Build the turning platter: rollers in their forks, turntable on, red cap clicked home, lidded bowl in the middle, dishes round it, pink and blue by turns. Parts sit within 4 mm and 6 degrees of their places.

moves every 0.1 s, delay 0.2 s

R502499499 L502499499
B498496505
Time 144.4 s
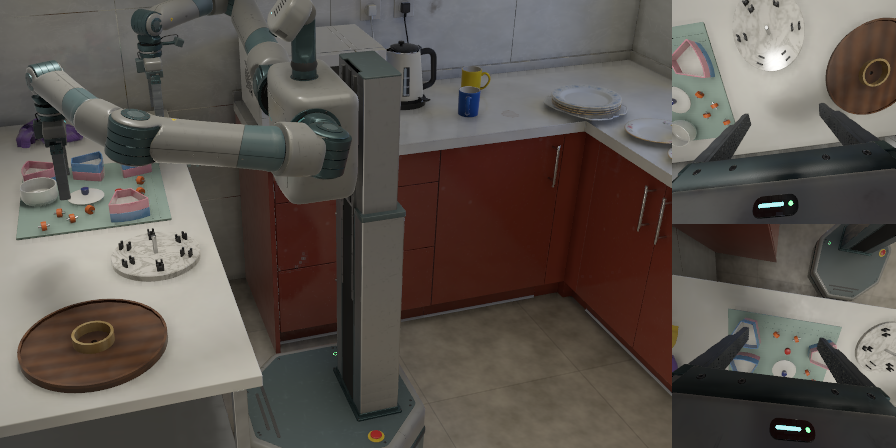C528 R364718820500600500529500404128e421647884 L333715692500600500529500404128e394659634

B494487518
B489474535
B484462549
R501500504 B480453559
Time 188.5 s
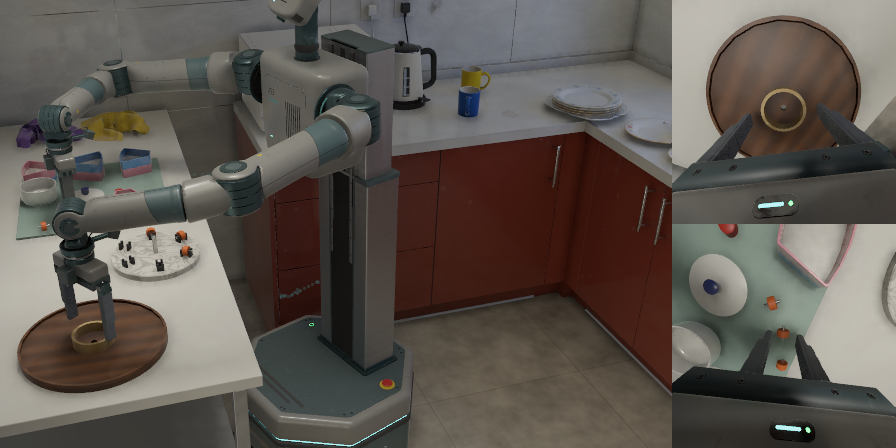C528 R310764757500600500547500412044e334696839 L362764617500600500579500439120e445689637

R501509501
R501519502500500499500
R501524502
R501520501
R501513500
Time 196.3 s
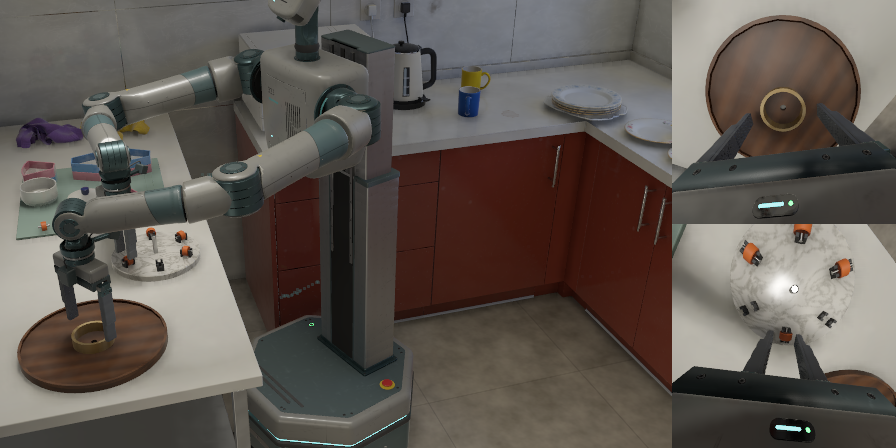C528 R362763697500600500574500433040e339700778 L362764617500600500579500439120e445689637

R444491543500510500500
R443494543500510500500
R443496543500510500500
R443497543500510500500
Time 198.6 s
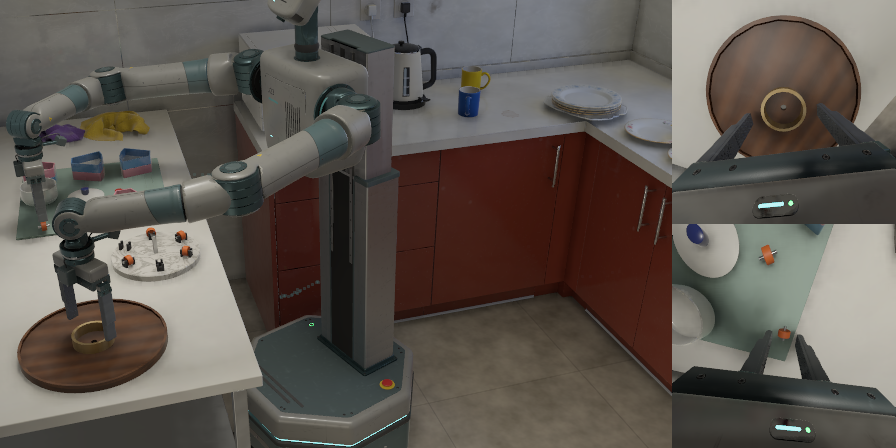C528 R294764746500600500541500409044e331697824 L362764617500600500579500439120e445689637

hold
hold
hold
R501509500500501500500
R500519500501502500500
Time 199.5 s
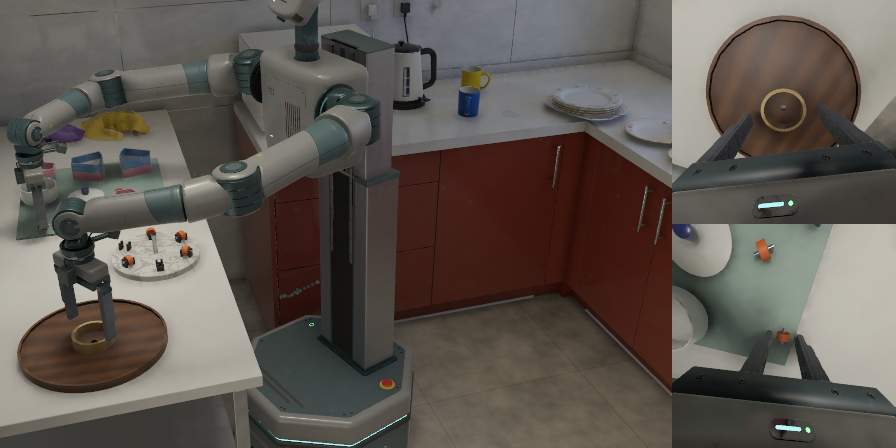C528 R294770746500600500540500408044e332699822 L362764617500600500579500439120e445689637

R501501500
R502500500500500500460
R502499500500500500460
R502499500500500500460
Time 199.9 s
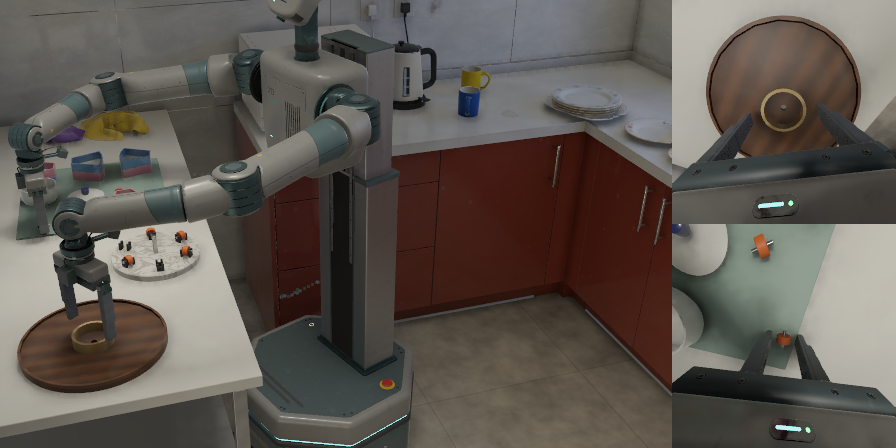C528 R294773746500600500540501408044e332700822 L362764617500600500579500439120e445689637

R501499500500500500490
R501499501500500500490
R501499501500500500490
hold
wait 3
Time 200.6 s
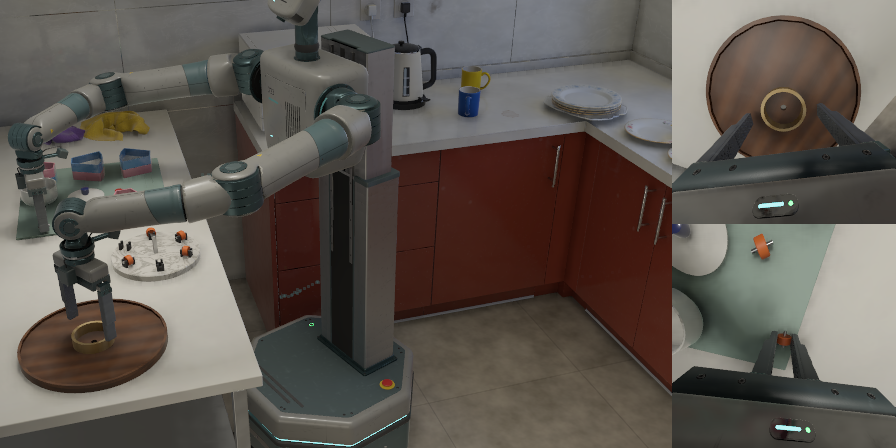C528 R294773746500600500540500408025e332701822 L362764617500600500579500439120e445689637

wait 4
R506489498500501500500
R514479495500503500500
R529473486500508500500
R544475479500512500500
R555480473500515500500e499495489
R560484472500517500500e499496485
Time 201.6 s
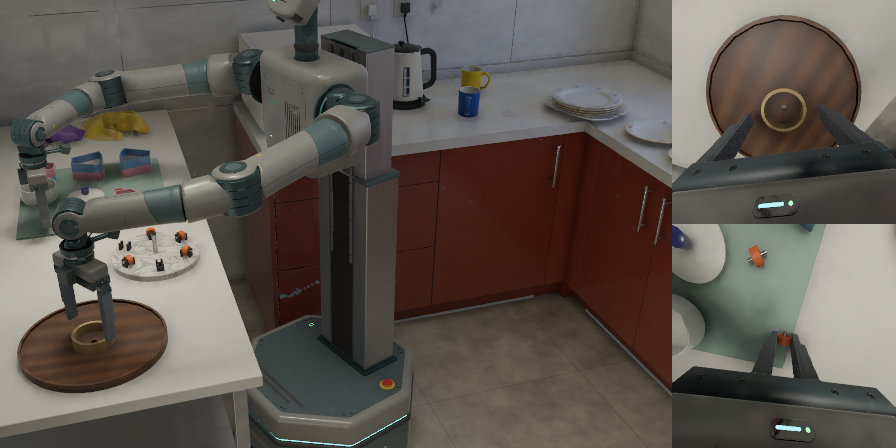C528 R296769745500600500538500407025e332699823 L362764617500600500579500439120e445689637

R561486472500517499500
R561487471500517499500
R561489471500517499500
R561491471500517499500
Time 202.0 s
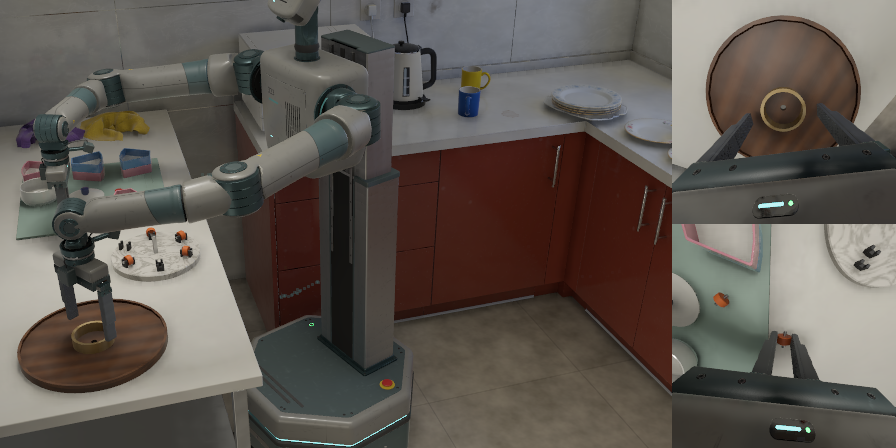C528 R317762735499600500518500402025e331697819 L362764617500600500579500439120e445689637

R561493471500517500500
R561494471499517500500
R558499473499516500500
R552505476499514499500
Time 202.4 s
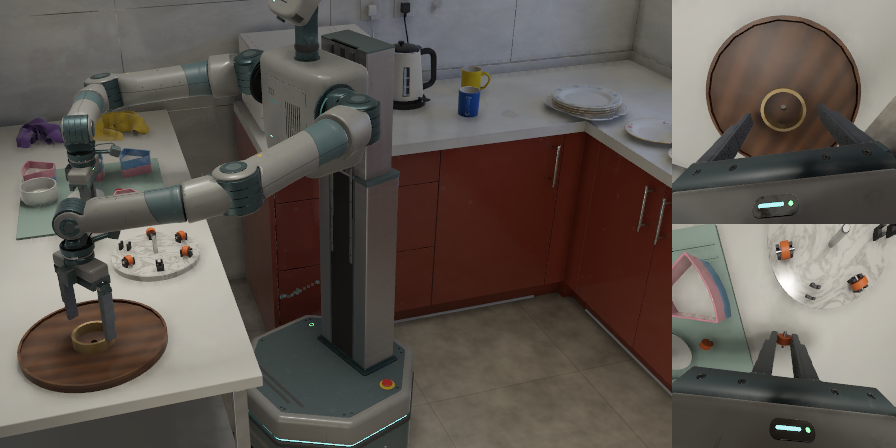C528 R337759725500600500498500400025e332697809 L362764617500600500579500439120e445689637

R536512484500509499500
R520515491
R508512497
R503507500
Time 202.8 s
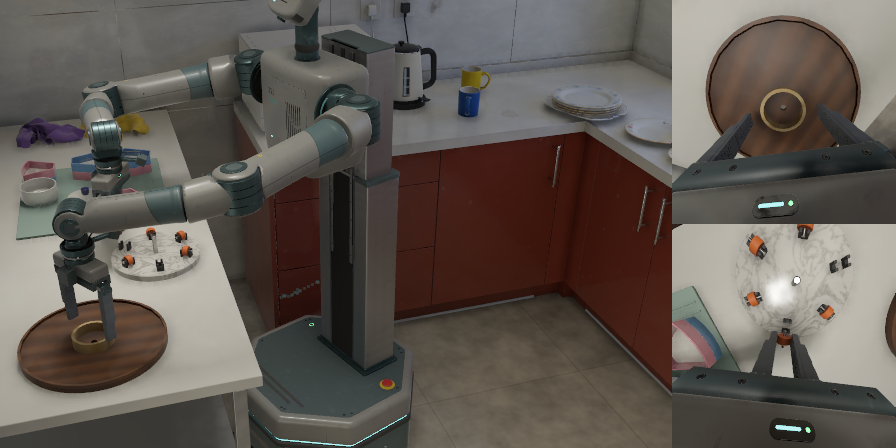C528 R355761716500600500481500402025e333700798 L362764617500600500579500439120e445689637

hold
hold
hold
hold
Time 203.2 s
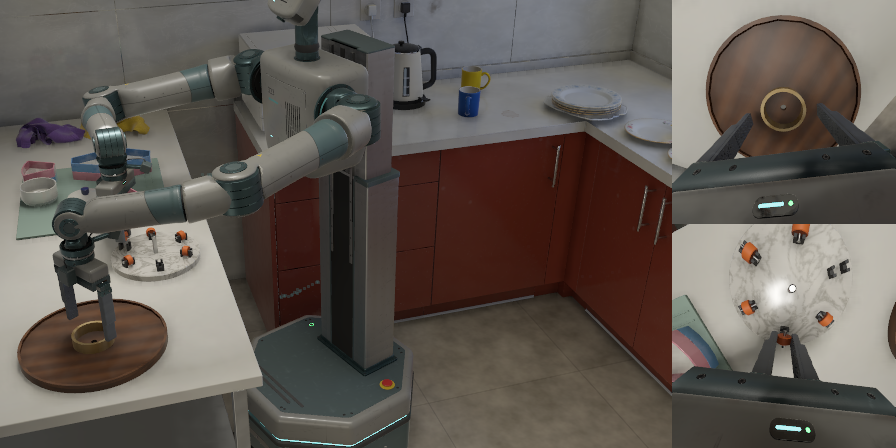C528 R357764716500600500480500402025e334702797 L362764617500600500579500439120e445689637

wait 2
R501500501
R501502501
R500505501
R500506500
R500506500
R501506500
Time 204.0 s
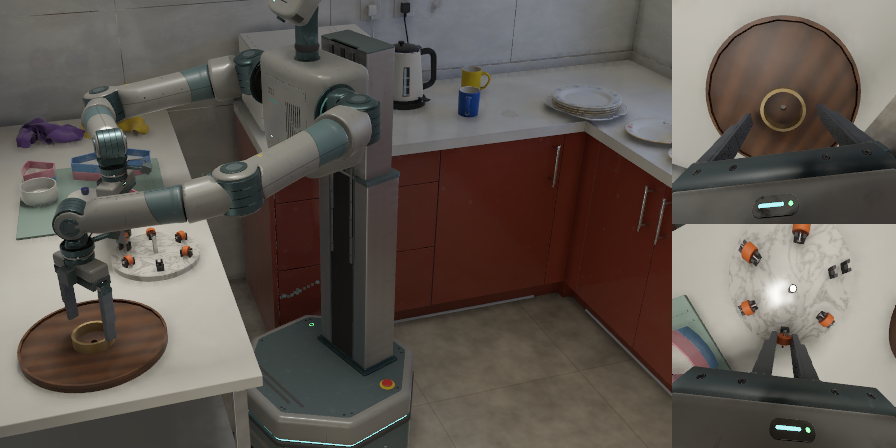C528 R357765716500600500480500402025e334703797 L362764617500600500579500439120e445689637

R501506501
R501506501
R501506501
R501506500
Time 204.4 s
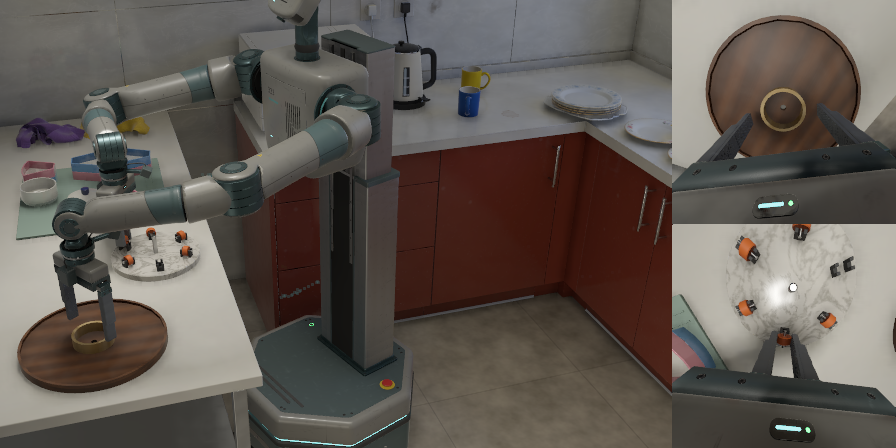C528 R357767716500600500480500402025e334704797 L362764617500600500579500439120e445689637

R501505500
hold
hold
hold
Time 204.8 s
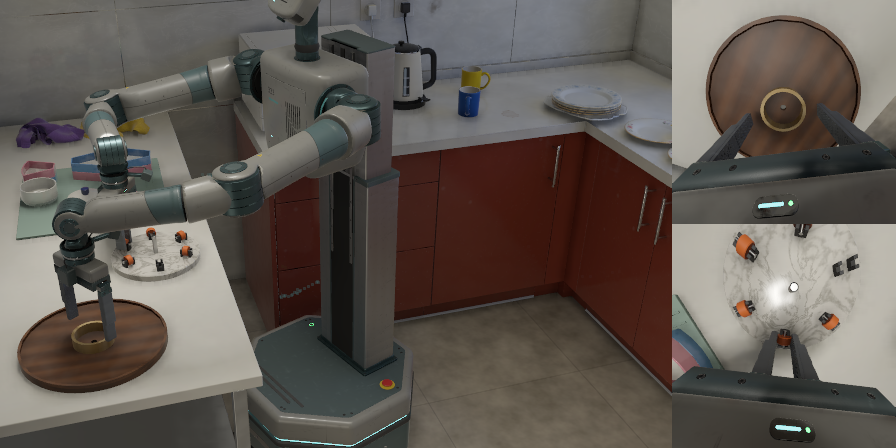C528 R357770716500600500480500402025e334705797 L362764617500600500579500439120e445689637

R501499501500500501515
hold
hold
hold
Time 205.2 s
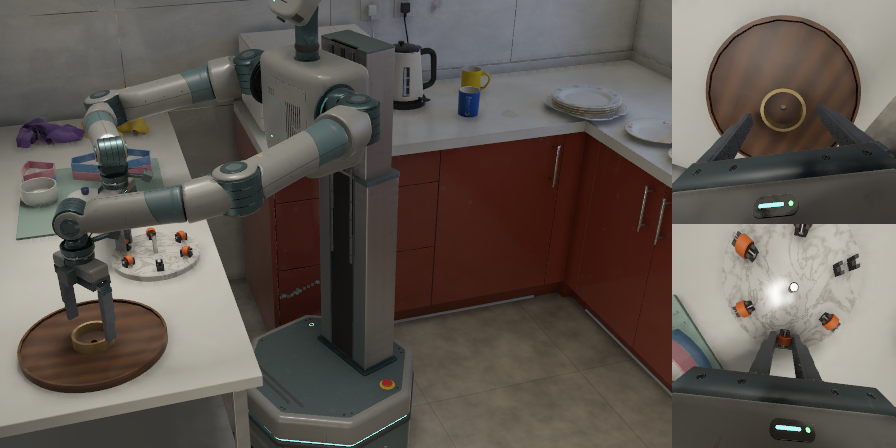C528 R357770716500600500480500402040e334706798 L362764617500600500579500439120e445689637

R501497500
R500486500
R499474503500501500500
R490467516500504500500
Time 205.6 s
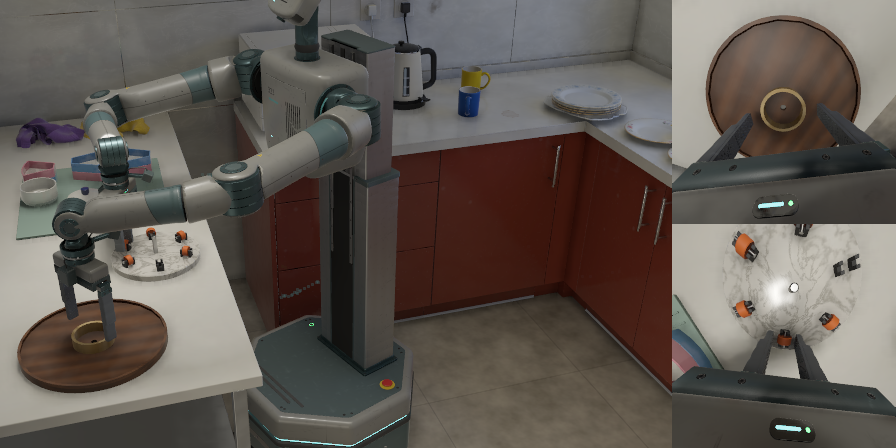C528 R357770716499600500480500402040e334705797 L362764617500600500579500439120e445689637

R480469532500507500504
R470477546500510499500
R466486553500512499500
R464491556500514499500
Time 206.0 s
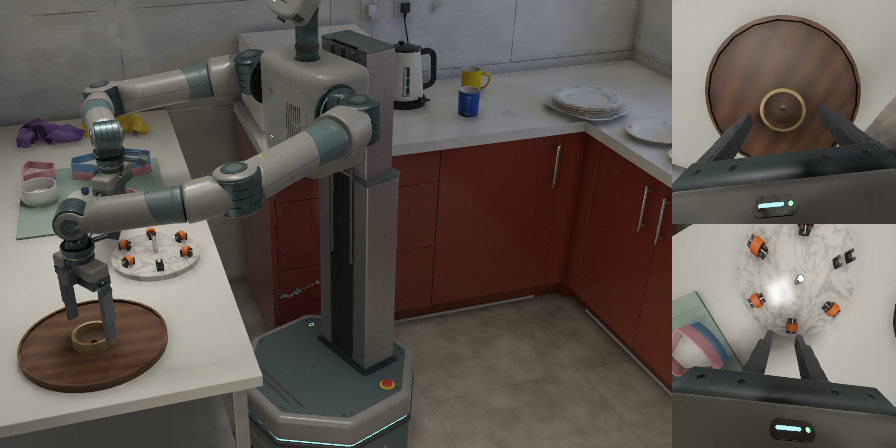C528 R354761720499600500476500403041e333700802 L362764617500600500579500439120e445689637

R463494556500514500500
R463495556500514500500e503491558
R463497556501514500500
R464499556501514500500
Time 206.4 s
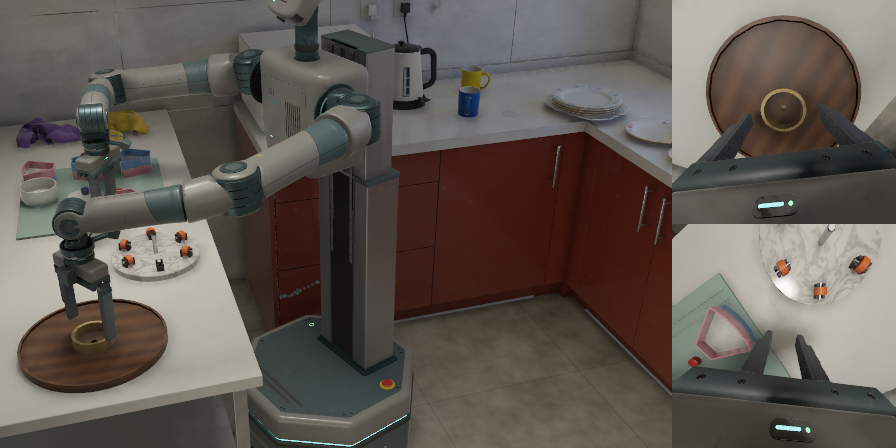C528 R340757740500600499460499408044e332698823 L362764617500600500579500439120e445689637

R464502555500513500500
R466509552500513500500
R470515546500512501500
R479519532501509501500
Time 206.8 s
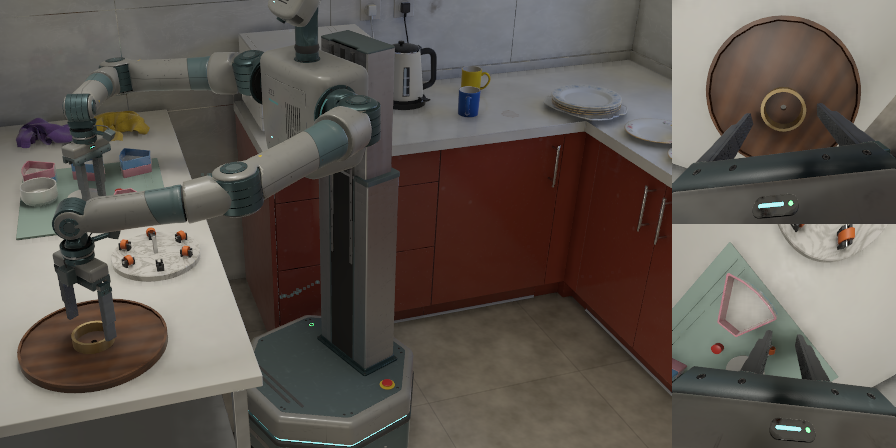C528 R328757757500600499447500415044e334695842 L362764617500600500579500439120e445689637

R488518519
R496513508
hold
hold
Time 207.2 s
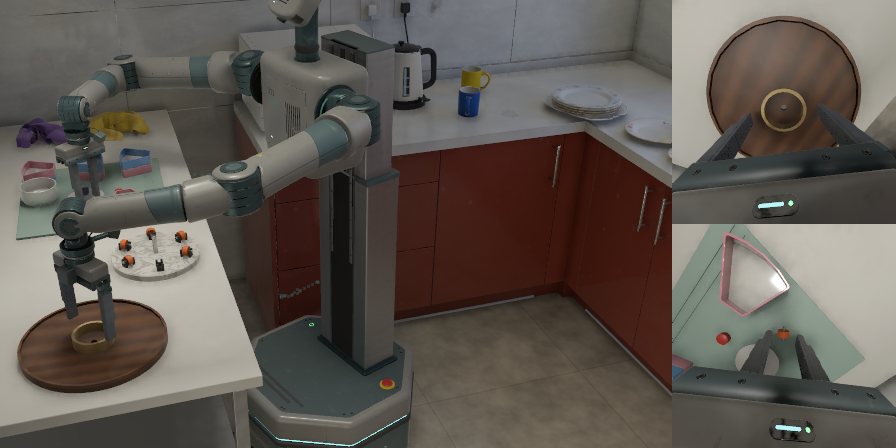C528 R320763770500600500438500422044e338697853 L362764617500600500579500439120e445689637

hold
R502509500500499500500
R502519501500498500500
R502524501
R501520500
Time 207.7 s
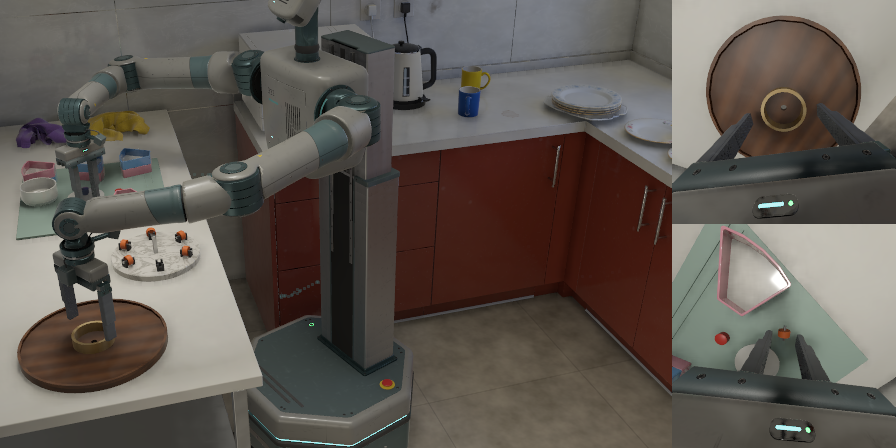C528 R319765771500600500438500422044e338698854 L362764617500600500579500439120e445689637

R501512500
hold
hold
R502499500500499500460
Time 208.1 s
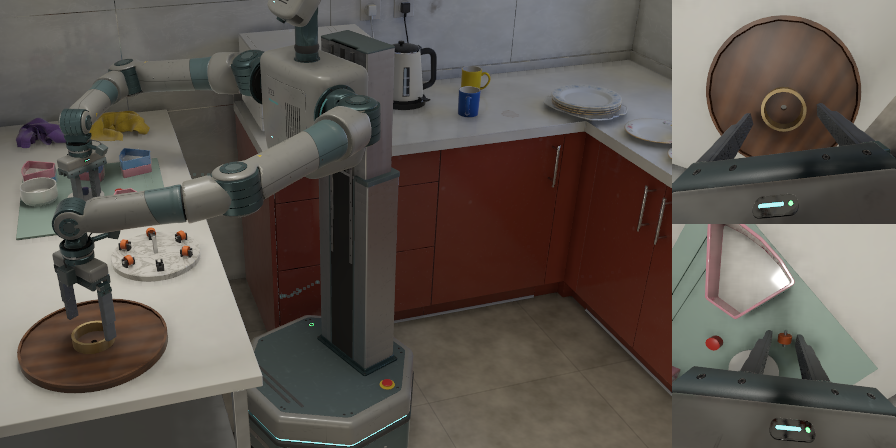C528 R319773771500600500439500421044e338701854 L362764617500600500579500439120e445689637

R502499500500499500460
R501499500500500500474
hold
hold
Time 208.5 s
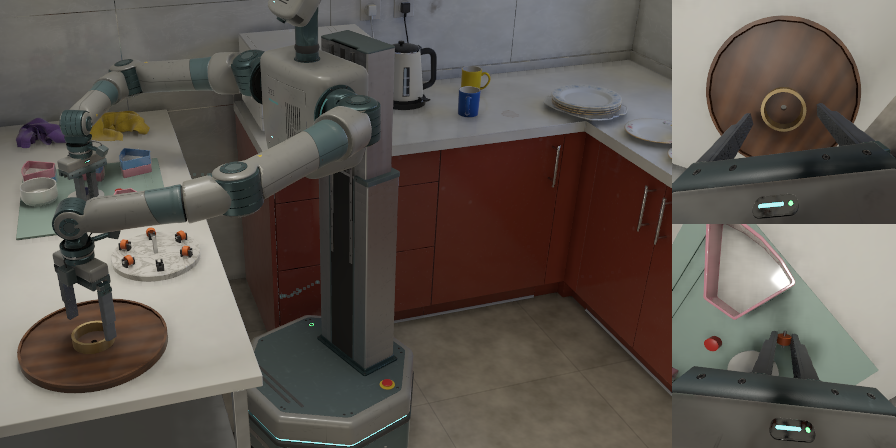C528 R319773771500600500440500420025e338701854 L362764617500600500579500439120e445689637

hold
R504486497
R508472492500502500500
R516459481500505500500e493487485
R525455471500508500500e489484472
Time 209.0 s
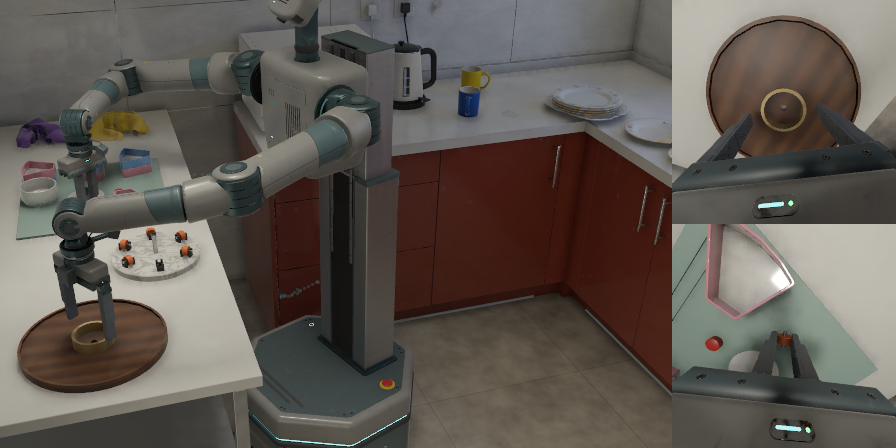C528 R320771771500600500439500421025e338701854 L362764617500600500579500439120e445689637

R533460461500510500500
R538470455500511500500
R542482451500511500500
R544490448500511500500
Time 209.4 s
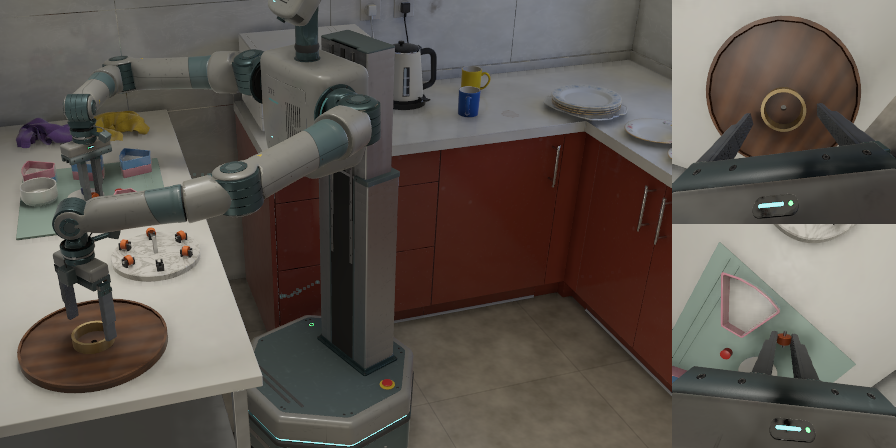C528 R328757760500600500432500427025e335696847 L362764617500600500579500439120e445689637

R545495447500511500500
R545497446500511500500
R546498446500511500500
R546498446500511500500
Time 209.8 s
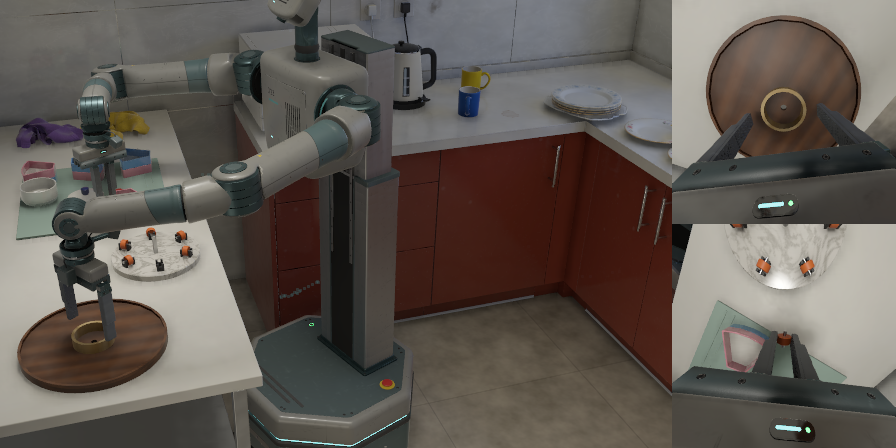C528 R342754743500600500423500436025e332696829 L362764617500600500579500439120e445689637

R546497446499511500500
R545497447499511500500
R545498447499511500500
R545499447500511500500
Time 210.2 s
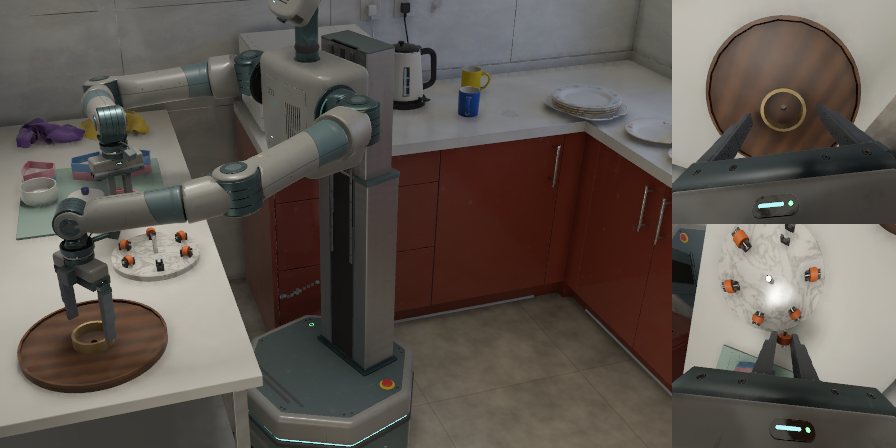C528 R356754726500600501416500446025e332698806 L362764617500600500579500439120e445689637

R545502447500511500500
R544506448499511500500
R541513452499510500500
R536520459499509500500
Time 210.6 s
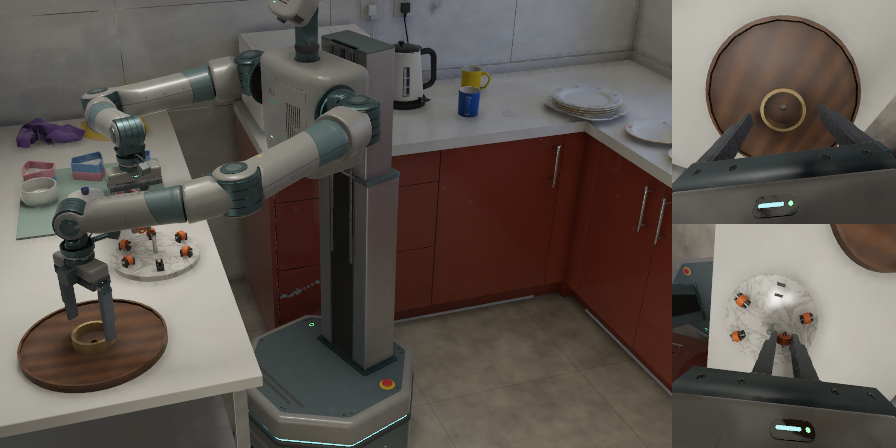C528 R373754705500600501409500459025e337699783 L362764617500600500579500439120e445689637

R524524472
R513523485
R504515495
R502508500
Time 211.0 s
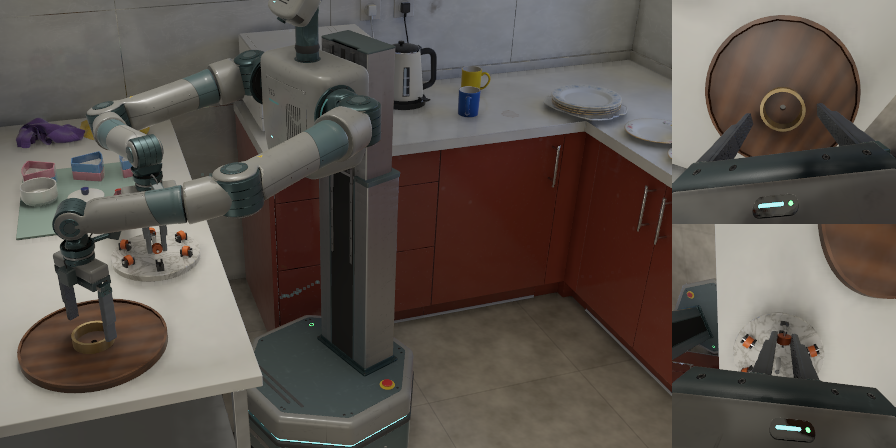C528 R384761692500600501405500468025e345702767 L362764617500600500579500439120e445689637

hold
hold
hold
hold
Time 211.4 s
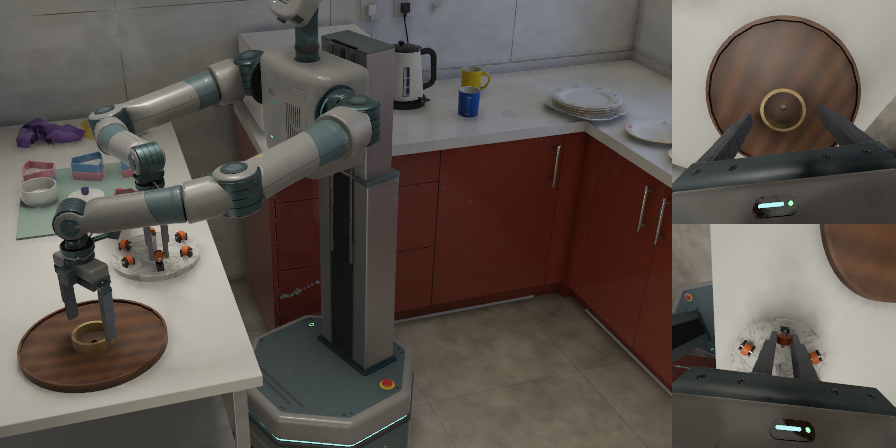C528 R385764691500600500405500468025e346705766 L362764617500600500579500439120e445689637

hold
R500498502
R499498502
hold
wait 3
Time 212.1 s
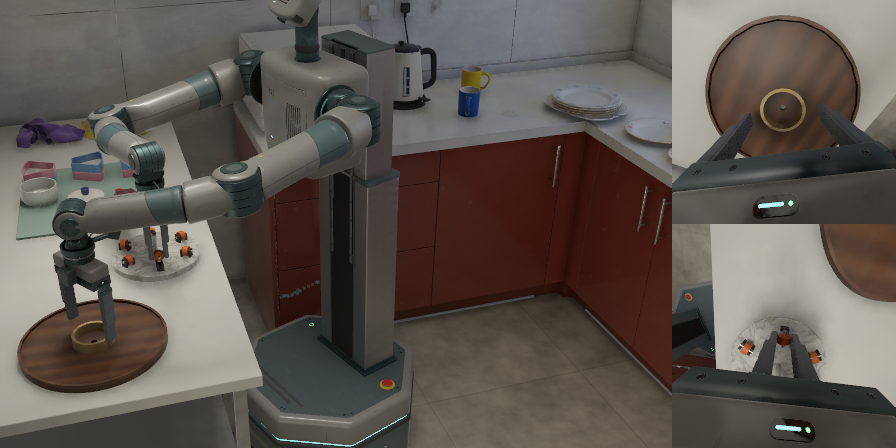C528 R384764691500600500405500468025e345705766 L362764617500600500579500439120e445689637

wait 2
R501500501
R501502501
R501504501
R501505501
R501505501
R501506501
